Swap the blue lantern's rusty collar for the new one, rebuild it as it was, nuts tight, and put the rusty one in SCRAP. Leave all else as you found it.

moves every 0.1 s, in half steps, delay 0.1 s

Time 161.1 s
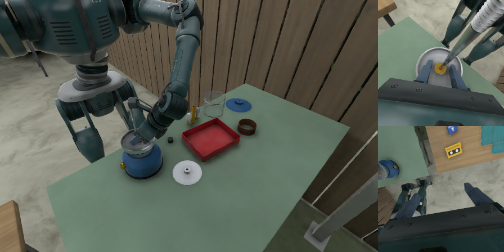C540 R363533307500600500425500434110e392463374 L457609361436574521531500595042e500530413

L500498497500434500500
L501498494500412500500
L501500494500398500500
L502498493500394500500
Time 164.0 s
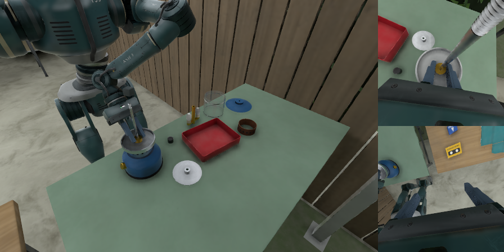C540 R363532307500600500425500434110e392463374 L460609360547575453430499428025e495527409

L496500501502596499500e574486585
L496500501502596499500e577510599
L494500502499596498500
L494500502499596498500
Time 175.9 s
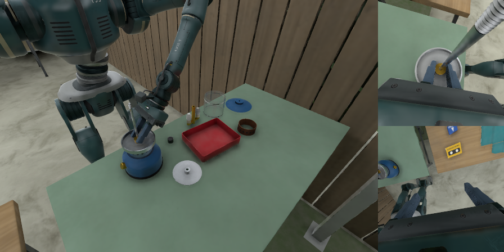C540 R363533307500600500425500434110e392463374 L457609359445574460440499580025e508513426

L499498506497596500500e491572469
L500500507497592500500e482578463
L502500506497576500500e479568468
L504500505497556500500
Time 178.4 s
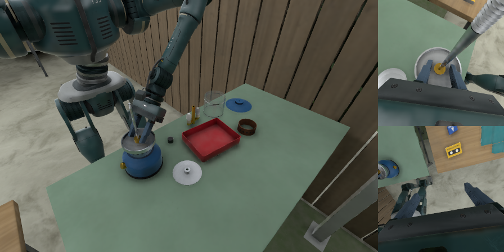C540 R363532307500600500425500434110e392464375 L457609359466574441412498548042e507511426

L513502500502394499500e496576468
L512504503502394499500e489604463
L511502504503394498500e466592448
L511500504502394499500e444570439
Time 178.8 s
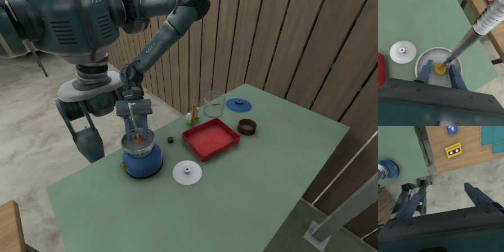C540 R363532307500600500425500434110e393463374 L459609359517574435404498473042e504523418

L508500504500394497500e431558439
L506500505500404497500e434546449
L504500505499424498500e448528464
L502500503499450498477
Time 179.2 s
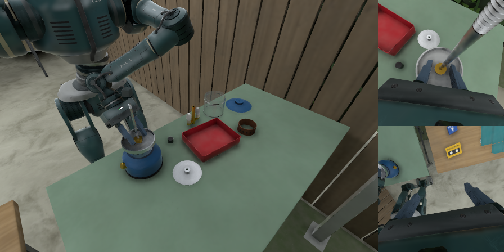C540 R363532307500600500425500434110e392463374 L460610360553575461441499419042e491536406

L501498502499478498500
L501498502500494500500
hold
hold
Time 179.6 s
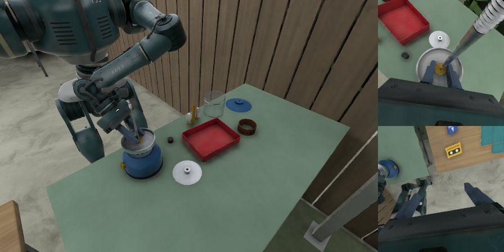C540 R363533307500600500425500434110e392463375 L460610361563575479469499405026e487538403

hold
L503500500500512500493
L502500499500532500500
L500500497500556500504
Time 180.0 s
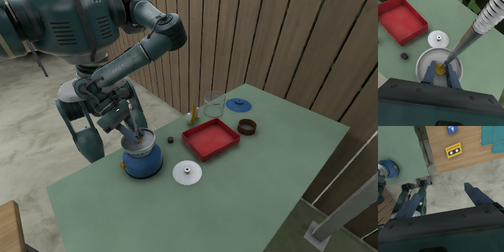C540 R363533307500600500425500434110e392463374 L460610360562575477466499406025e487538404

L500500497500578500500e546452531
L499500496500592500500
L498500497500596500500
L496500498500594500500
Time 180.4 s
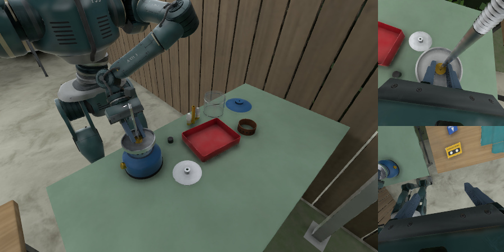C540 R363532307500600500425500434110e392463374 L460610359538575445419499441025e496530410

L496500501500594500500e572482586
L496500501500596500500
L496500501499596498500
L494500502499596498500
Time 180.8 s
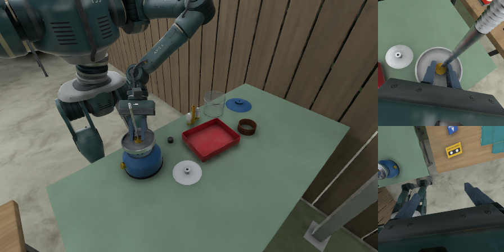C540 R363532307500600500425500434110e392463374 L458609359495574433400498506025e510524426

L494500502499596498500
L495500504499596498500
L495500504499596498500
L496500505499596498500e475496464
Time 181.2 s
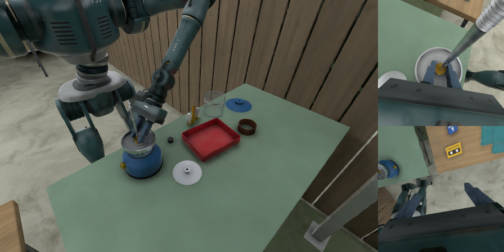C540 R363533307500600500425500434110e392463374 L457609359453574451427499568025e511514429

L496498505499596498500e485530466
L498498507497594500500e492560469
L499498506497594500500e486576465
L501500504497584500500e480574467
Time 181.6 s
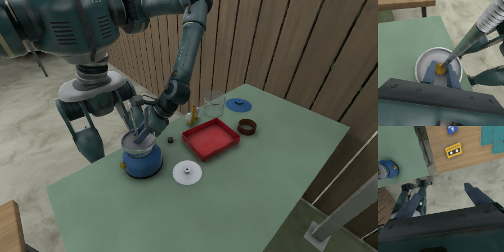C540 R363532307500600500425500434110e392463374 L456609360434574487480499598025e506519422

L502500503497568500500e475560466
L502500503498544501500
L501500502498520501500
hold
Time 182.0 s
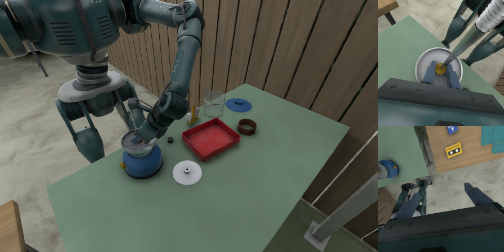C540 R363533307500600500425500434110e392463374 L457609361436574521531499595025e501531414

hold
L503500500497500500517
hold
hold
hold
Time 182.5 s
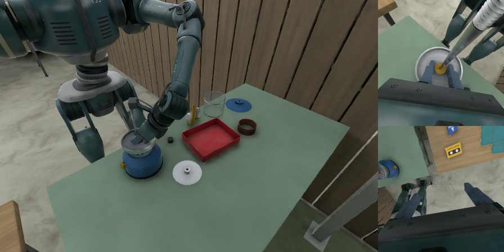C540 R363533307500600500425500434110e392463375 L457609361437574521531500595031e501531414

hold
hold
L499500498500488500500
L499500498500466500500
L499500496500438500500
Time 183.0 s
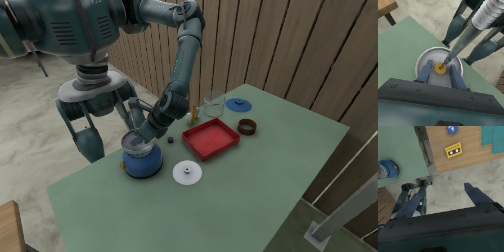C540 R363533307500600500425500434110e392463374 L457609361436574519528500596042e502531415

L501498494500412500500
L501498494500398500500
L502498493500394500500
L501498492498394501500
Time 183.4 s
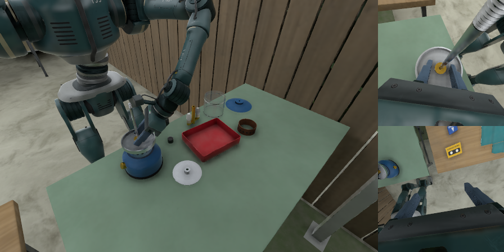C540 R363532307500600500425500434110e392463374 L457609360436575481471500596042e512524428

L503498490498394501500
L505500494501394502500
L508500494500394500500e457474450
L512500496499394498500e483534465
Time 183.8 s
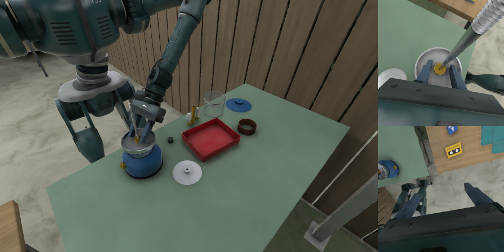C540 R363532307500600500425500434110e392463374 L457609359466574442412498548042e507510426

L513502500500394497500e497582470
L512502503502394499500e489600463
L511502504502394499500
L511502504500394497500
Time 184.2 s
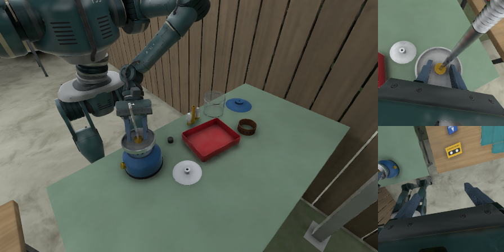C540 R363532307500600500425500434110e392463374 L459609359517574435404498473042e504523418

L508500504500394497500e431562439
L506498505499402498500e434544449
L504498505499424498500e448526464
L502500503500450500460
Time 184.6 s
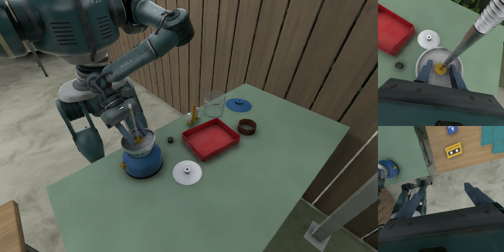C540 R363533307500600500425500434110e392463374 L460610360557575465448499414042e491536406

L501500502500478500460
L503500500500494500460
L500500500500500500467
L501500502
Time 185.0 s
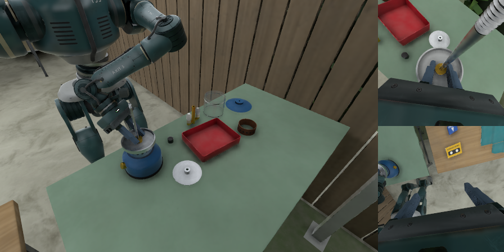C540 R363533307500600500425500434110e392463374 L461610361563575479469499405026e487539404

hold
L501500502502512499500
L500500500502530499500
L500500497500552500500e528470517
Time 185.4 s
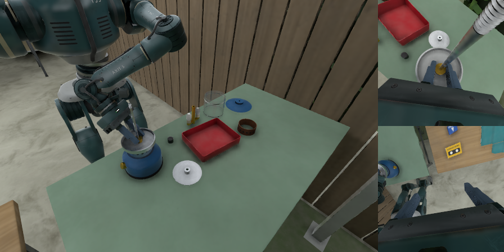C540 R363533307500600500425500434110e392463374 L461610360562575477466499406025e488539404

L500500497500572500500
L498500497500584500500e553454540
L498500497500586500500
L496500498500588500500e554452555
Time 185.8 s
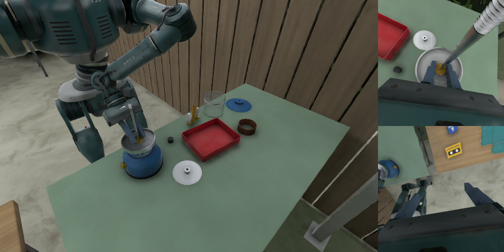C540 R363533307500600500425500434110e392463374 L460610360545575451427499432025e496531409

L497500500500588500500
L496500501500588500500
L496500501500588500500
L496500501499590498500
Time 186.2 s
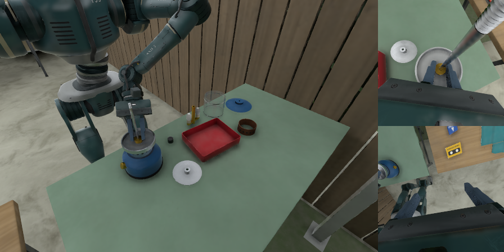C540 R363533307500600500425500434110e392463374 L459610359507574433401499488025e507522422

L495500504499588498500
L495500504499588498500
L496500505499588498500
L498500504499580498500
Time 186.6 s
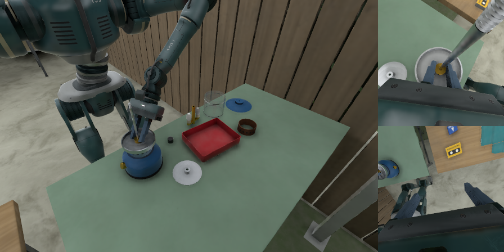C540 R363532307500600500425500434110e392463374 L457610359466574442413499550025e511515430

L499500506499564498500
L501500504499542498500e494506489
L502500503499520498500
hold
